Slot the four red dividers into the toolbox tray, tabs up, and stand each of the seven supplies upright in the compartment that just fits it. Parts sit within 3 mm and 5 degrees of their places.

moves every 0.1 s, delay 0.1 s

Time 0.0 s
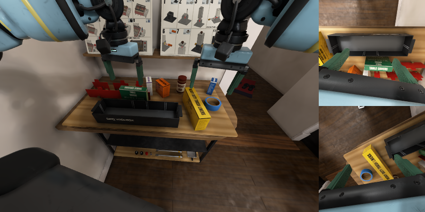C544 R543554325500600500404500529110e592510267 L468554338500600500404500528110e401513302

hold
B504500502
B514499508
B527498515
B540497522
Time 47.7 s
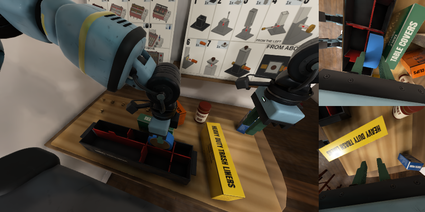C544 R572573300499600500530500595026e621509241 L503587299499600501527499596034e435495301

L500522500e517497497
L500518500e514499498
L500512500500500500510e510499498
L499506500e506499498
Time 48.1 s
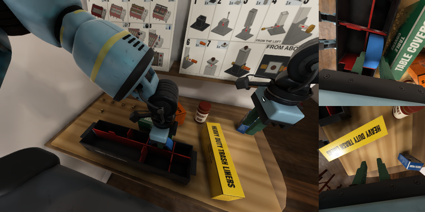C544 R572573300499600500530500595026e621509241 L503597299500600501527499596034e442494300

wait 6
L500500500500500500483
hold
hold
hold
hold
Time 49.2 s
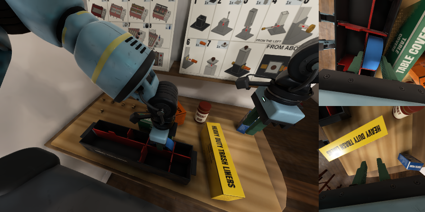C544 R572573300499600500530500595026e621509241 L503597299500600501527499596044e443494300

hold
hold
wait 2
L499498500
L498498501500500500504
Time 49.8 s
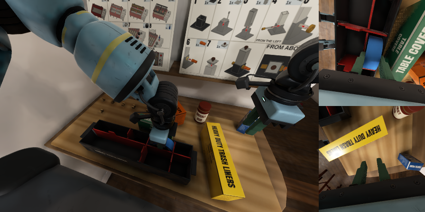C544 R572573300499600500531500595026e621509241 L503597299499600501527499596034e443494300

L497500502
L497501501
L498501500
L500501500500500500510
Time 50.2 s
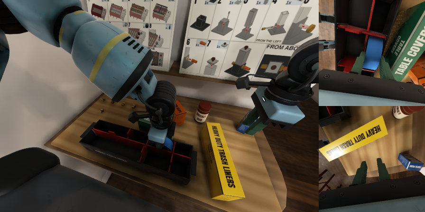C544 R572573300499600500530500595026e621509241 L502597299499600501527499596034e442494300

hold
hold
hold
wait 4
L499482500e488496498
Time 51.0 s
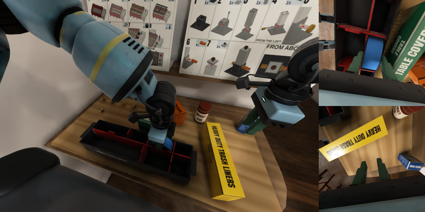C544 R572573300499600500530500595026e621509241 L502597299499600501527499596044e442494300

L499465502e476498500
L499463513500499500500e472507505
L499472527500497500540e478512508
L499485544499495500540
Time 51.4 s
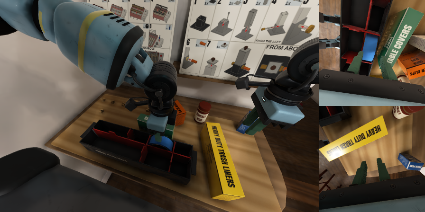C544 R572573300499600500530500595026e621509241 L501585303500600501526499597044e434494301

L499494557499493500540
L499500562500492500528
L499500564500492500500
L498500562500492501500
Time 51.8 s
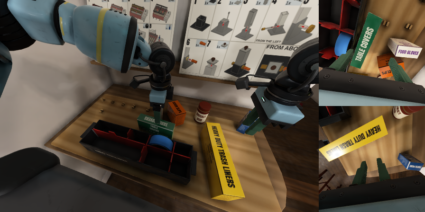C544 R572574300499600500530500595026e621509241 L501582327500600500516500599091e430501305

L498501557501493500500
L499507545501495500500
L500513530501497500500
L501510515501498500500
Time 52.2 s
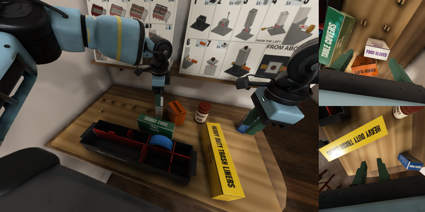C544 R572574300499600500530500595026e621509241 L499584349500600499507501600091e435509309

hold
hold
L500500500
L500501500
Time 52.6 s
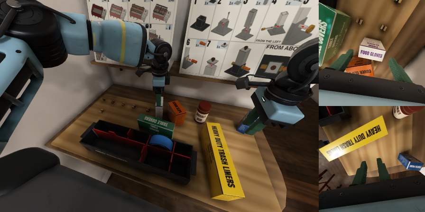C544 R572574300499600500530500595026e621509241 L500585351500600500505500600091e437512311

L501507500
L502513499500501500500
L502516499
L501516500
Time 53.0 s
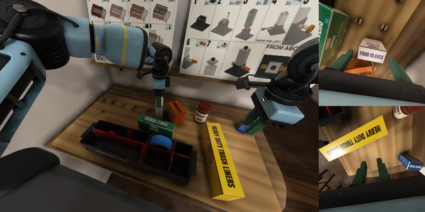C544 R572574300499600500530500595026e621509241 L500589351500600500506500600091e437513311

L500515500
L499513500500500500460
L499508500500500500460
L500502500500500500460
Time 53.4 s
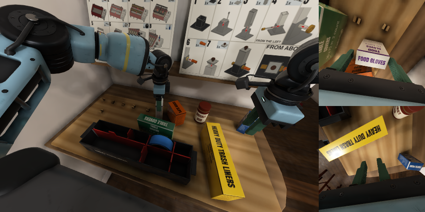C544 R572574300499600500530500595026e621509241 L500595351500600500506500600082e438516312

L500500500500500500460
L501498500501500500490
L500489500501500500490
L500476500500500500490
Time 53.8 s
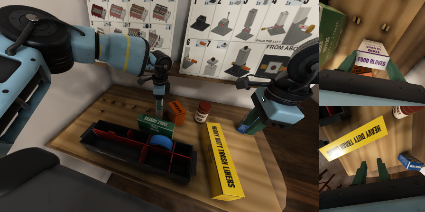C544 R572574300499600500530500595026e621509241 L500595351500600501506499600070e438516312

L500463500e499482493
L500454500e499478490
L500449500
L499451498500502500500
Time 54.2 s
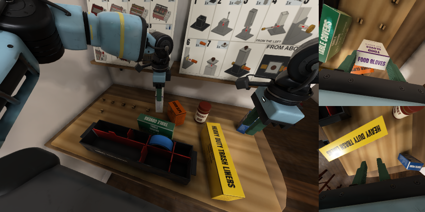C544 R572573300499600500530500595026e621509241 L500577351500600500506500600070e437509309

L496462491500511500500
L492475483500520500500e482495497
L489484477500526500500e476500499
L487490475499530500500e475499497
